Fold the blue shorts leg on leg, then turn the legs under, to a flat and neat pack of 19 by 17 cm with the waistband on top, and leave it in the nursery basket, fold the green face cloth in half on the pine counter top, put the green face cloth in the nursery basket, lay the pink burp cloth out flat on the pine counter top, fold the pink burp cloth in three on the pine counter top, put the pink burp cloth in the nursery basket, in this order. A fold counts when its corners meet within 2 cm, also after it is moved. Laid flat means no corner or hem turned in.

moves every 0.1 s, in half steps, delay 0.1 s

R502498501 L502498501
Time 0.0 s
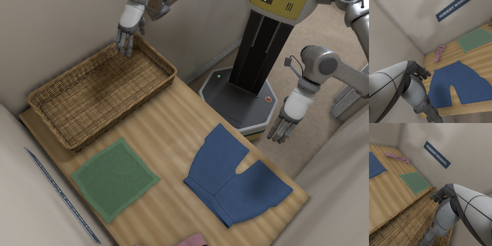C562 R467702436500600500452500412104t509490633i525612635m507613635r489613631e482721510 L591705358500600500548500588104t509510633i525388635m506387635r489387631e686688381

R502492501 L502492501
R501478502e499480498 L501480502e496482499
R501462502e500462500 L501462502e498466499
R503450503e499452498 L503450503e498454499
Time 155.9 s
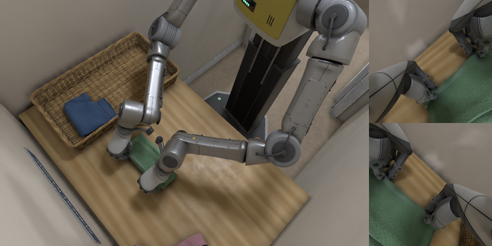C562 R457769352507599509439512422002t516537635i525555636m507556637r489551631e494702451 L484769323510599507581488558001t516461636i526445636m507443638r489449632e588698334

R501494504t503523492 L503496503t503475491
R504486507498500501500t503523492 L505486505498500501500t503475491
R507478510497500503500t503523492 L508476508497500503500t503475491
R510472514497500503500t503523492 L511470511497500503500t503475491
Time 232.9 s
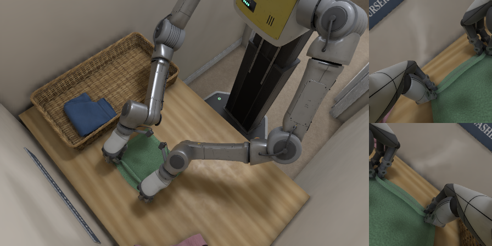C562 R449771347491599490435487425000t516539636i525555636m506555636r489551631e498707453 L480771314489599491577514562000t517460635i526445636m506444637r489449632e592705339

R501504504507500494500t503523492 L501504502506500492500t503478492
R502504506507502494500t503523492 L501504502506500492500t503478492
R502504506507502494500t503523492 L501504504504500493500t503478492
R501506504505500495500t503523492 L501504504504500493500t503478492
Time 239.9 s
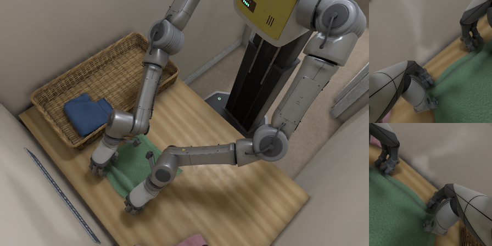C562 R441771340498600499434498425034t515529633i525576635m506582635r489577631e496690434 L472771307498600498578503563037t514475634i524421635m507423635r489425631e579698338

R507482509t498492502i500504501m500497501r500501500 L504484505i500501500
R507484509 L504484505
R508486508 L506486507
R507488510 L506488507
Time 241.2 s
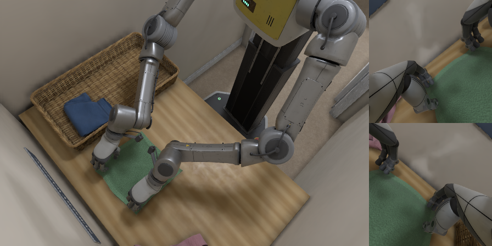C562 R443767343498600498433497426038t514523634i525578635m506578636r489578631e490694445 L475766311498600498577503564038t514476634i525422635m507422635r489421631e583699336

R519496522 L517494524
R519496524 L518498526
R520500528 L520500528
R523502529 L521502530
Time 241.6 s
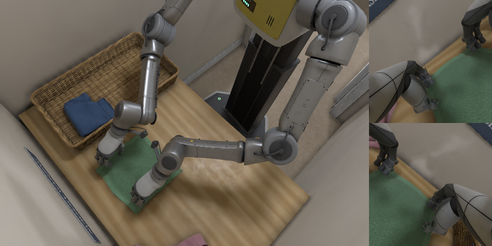C562 R447766347498600498432497427038t514523634i525578635m506578636r489578631e488698451 L478766315498600498576503565038t514476634i525422635m507422635r489421631e587701337

R523504529 L521504530
R517506522 L517506524
R513510515 L513508517
R509514510 L510514512
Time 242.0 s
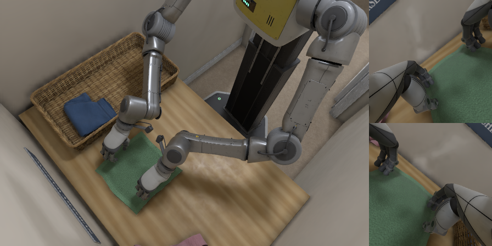C562 R451767352498600498432497427038t514523634i525578635m506578636r489578631e488702458 L482767321498600498576503565038t514476634i525422635m507422635r489421631e591704338

R506518507 L507518509
R504520505 L504520505
R503518503 L501518504e491500505
R503510503 L503510503
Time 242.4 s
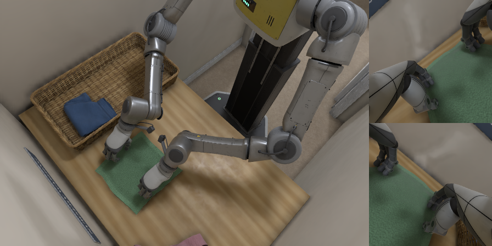C562 R452771354498600499432498427038t514523634i525578635m506578636r489578631e490704459 L484771322498600498576503565038t514476634i525422635m507422635r489421631e592706339

L502502501
Lt500500501m500499501
Lt500501501
Rt500501500i500499500m500498499r500499500 Li500501500m500500501r500501500
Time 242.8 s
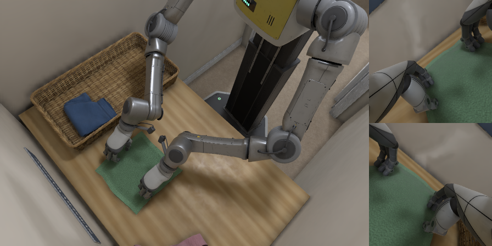C562 R452772354498600498432497427038t514524634i525578635m506578636r489578631e490704458 L484772322498600498576503565038t514476634i525422635m507422635r489421631e592705339

Rt501504500i500496500m500494500r500496500 Lt500497500i500504500m500504500r500504500
Rm500495500 Lt501495500m500505500
Rt501504500i500495500m500495500r500496500 Li500505500m500505500r500504500
Rt501504500i500495500m500495500r500496500 Lt501495500i500505500m500505500r500504500
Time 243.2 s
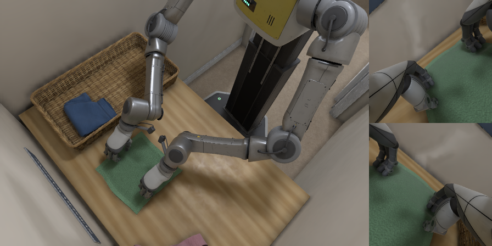C562 R452772354498600499432498427032t515526634i525575635m506574635r489575631e490704458 L484772322498600498576503565032t515474634i525425635m507426635r489425631e592705339

Rt501504500i500495500m500495500r500496500 Lt501495500i500505500m500505500r500504500
Rt501505500i500495500m500495500r500496500 Li500505500m500505500r500504500
Rt501505500i500495500m500495500r500496500 Lt501495500i500505500m500505500r500504500
Rt501505500i500495500m500495500r500496500 Lt501495500i500505500m500505500r500504500
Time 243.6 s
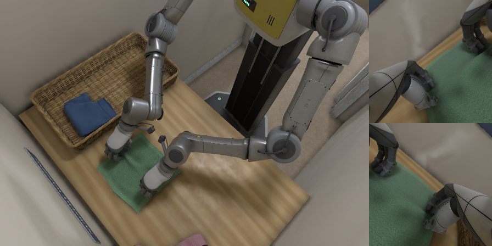C562 R452772354498600499432498427022t515530634i525569635m506568635r489570631e490704458 L484772322498600498576503565022t515470634i525431635m507432635r489430631e592705339

Rt501505500i500495500m500495500r500496500 Lt501495500i500505500m500505500r500504500
Rt501505500i500495500m500495500r500496500 Lt501494500i500505500m500505500r500504500
Rt501505500i500495500m500495500r500496500 Lt501494500i500506500m500505500r500504500
Rt501505500i500494500m500494500r500496500 Lt501494500i500506500m500505500r500504500
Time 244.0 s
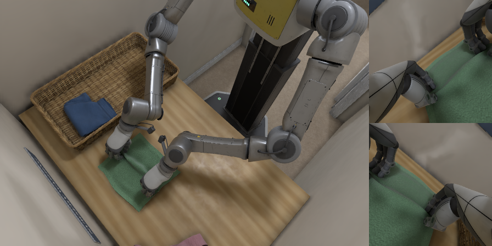C562 R452772354498600498432497427011t516534635i525563636m506562636r489564631e490704458 L484772322498600498576503565011t516465635i525437636m507438635r489435631e592705339

Rt501506500i500494500m500494500r500496500 Lt501494500i500506500m500505500r500504500
R501502502t501506500i500493500m500494500r500496500 Lt501493500i500507500m500506500r500504500
Rt501507500i500493499m500493499r500495500 Lt501496499i500507499m500506499r499504500
Rt501506498i499496498m500496498r500495500 Lt501497499i500507498m500507499r499504500
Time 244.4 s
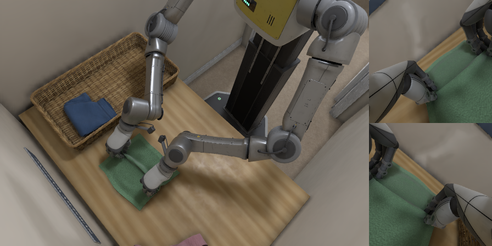C562 R452771354498600498432497427004t516537636i525557636m507557637r489559631e490704458 L483771323498600498576503565003t516462636i525443636m507442637r489440631e592705339

Rt502514496i498492497m500494497r500493500 Lt502488497i499506498m499504498r500507500
Rt503521493i497489496m499492496 Lt502481495i497508497m499505497r500507500
Rt503525492i498489496m499491496 Lt503475492i497510496m499506496
Rt503524492 Lt503477492i497512495
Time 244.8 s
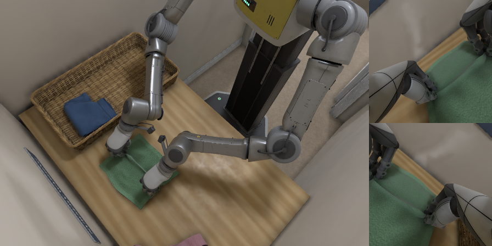C562 R452771354498600498432497427002t516537636i524554636m507556637r489552631e490704458 L483771323498600498576503565001t517461636i525444636m506444636r488448631e592705339

Rt503524492 Lt503477492m500507496
Rt503524492 Lt503478492
Rt503524492 Lt503478492
Rt503524492 L502504499t503478492
Rt503524492 Lt503478492
Rt503524492 Lt503478492
Rt503524492 Lt503478492
Rt503524492 Lt503478492
Rt503524492 Lt503478492
Rt503524492 Lt503478492
Rt503524492 Lt503478492
Rt503524492 Lt503478492
Rt503524492 Lt503478492
Rt503524492 Lt503478492
Rt503524492 Lt503478492
Rt503524492 Lt503478492
Rt503524492 Lt503478492
Rt503524492 Lt503478492
R501502502t503524492 L502502499t503478492
R501494502t503524492 L502494499t503478492
R501482502t503524492 L502484499t503478492
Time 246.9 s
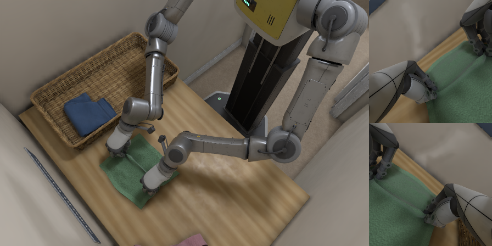C562 R453771354498600498432497427001t516538636i526554636m507556637r489552631e490704458 L483771323498600499576503565000t517460635i526444636m507443636r488449631e592705339

R499474504t503524492 L502474499t503478492
R501466504t503524492e481486505 L501466502500502500500t503478492
R501462504499498498500t503524492e480484503 L501462504t503478492
R501460502t503524492e484486500 L501460504t503478492
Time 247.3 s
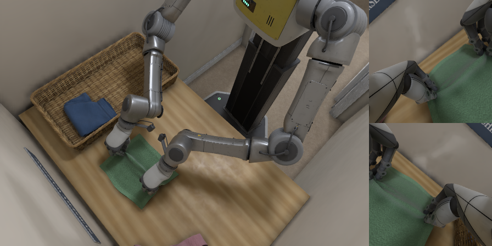C562 R452766354498600498432497427001t516538636i526554636m507557637r489552631e488703460 L484766322498600499576502565000t517460635i526445636m507443636r488449631e593704337

R501458502t503524492 L502458501499502498500t503478492
R501456504502498499500t503524492 L502456501t503478492
R504452505t503524491m499490495 L503452503t503478492
R508448506t503524491 L506450507502502499500t503478492
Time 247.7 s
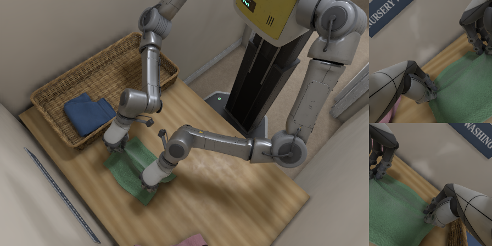C562 R452757354499600499433498426001t516538636i526554636m506557637r489552631e484701461 L484757322499600499577502564000t517460635i526445636m507443636r488449631e593701334

R511448511500498500500t503524491 L510448512t503478492e500478479
R514450515501498498500t503524492 L512448513501502498500t503478492
R517458516501498498500t503524492 L514456515t503478492
R517464518501498498500t503524492 L517466516501502498500t503478492
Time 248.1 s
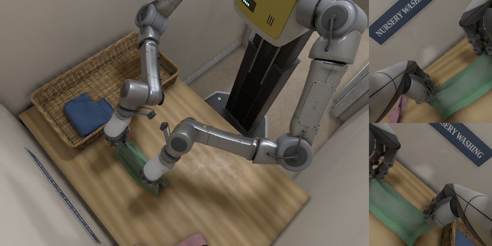C562 R455747356500600499434499425001t516538636i526554636m506556637r489551631e481699464 L486747324499600500578501563000t517460635i526445636m507443636r488449631e595698330

R523472523503498497500t503524492 L523474523501502498500t503478492
R529476529t503524492e488498518 L529476529503502497500t503478492
R534482534504498499500t503524492 L534480534503502495500t503478492
R540484539503498497500t503524492 L537482537503502495500t503478492
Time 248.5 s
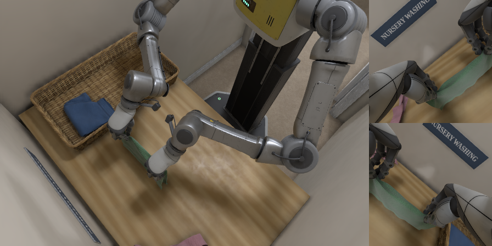C562 R460741361501600501434501425001t516538636i526554636m506556637r489551631e479699468 L491742329501600501579499562000t517460635i526445636m507443636r488449631e598697329

R540488541505498495500t503524492 L540486539t503478492
R540492539t503524492 L539490537503500495500t503478492
R539496535503500497500t503524491 L537494535503500495500t502478492
R534498534505500496500t503524491 L534498532503500495500t502478492e515502500
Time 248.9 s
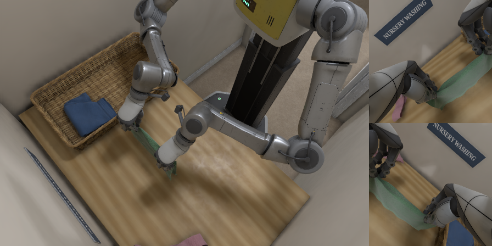C562 R469739369503600503435504424001t516538636i526554636m506556637r489551631e479701475 L499739337504600503579495561000t517459635i526445636m507443636r488449631e603698329

R531500531t503524492 L531500531t502478492e515502500
R531500531503500497500t503524492 L531500531503500497500t502478492
R531500529503500497500t503524492 L531502531t502478492
R528500527t503524492 L529500529501502498500t502478492
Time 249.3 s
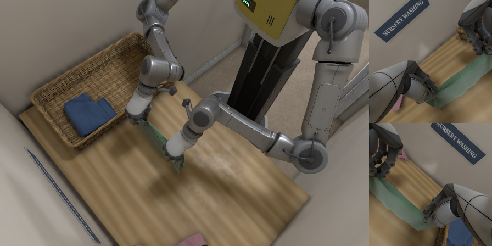C562 R475739376505600505435507424001t516538636i526554636m506556637r489551631e481704479 L506739343505600505579493561000t517459635i526445636m507443636r488449631e607699329

R526502526503498497500t503524492 L526502526501502496500t502479492
R525502524t503524492e499502513 L523502525t502479492
R523504523t503524492 L520502521501500498500t502479492
R518504520502500499500t503524492 L517502518501500498500t502479492
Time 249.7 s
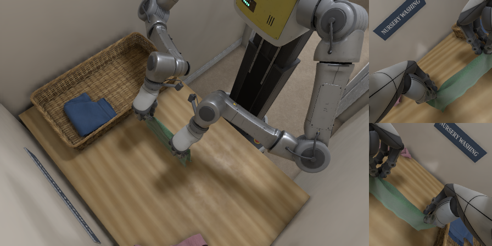C562 R481740381506600507436509424001t516538636i526554636m506556637r489551631e482706483 L511740349507600505579491561000t517459635i526445636m507443636r488449631e610701330

R512500513t503524492 L511502511t502479492
Rt503524492 L506500507t502479492
Rt503524492 Lt502479492
Rt503524492 Lt502479492
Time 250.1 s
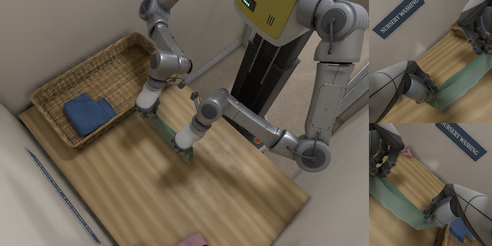C562 R482740383506600508436510424001t516538636i526554636m506556637r489551631e482706484 L513741350508599506579490561000t517459635i526445636m507443636r488449631e611702331

Rt503524492 Lt502479492
Rt503524492 Lt502479492
R503502503501500498500t503524492 L503500503502500499500t502479492
R506506507t503524492 L505506505t502479492
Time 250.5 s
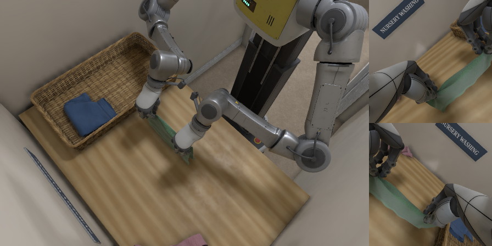C562 R482740383507599508436510424001t516538636i526554636m506556637r489551631e482706484 L513741351508599506579490561000t517459635i526445636m507443636r488449631e611702331

R506510507503500497500t503524492 L506510507501500498500t502479492
R506512507t503524492 L506512507503500495500t502479492
R503512503503500497500t503524492 L503512503t502479492
R498514501503500497500t503524492 L500512500503500497500t502479492
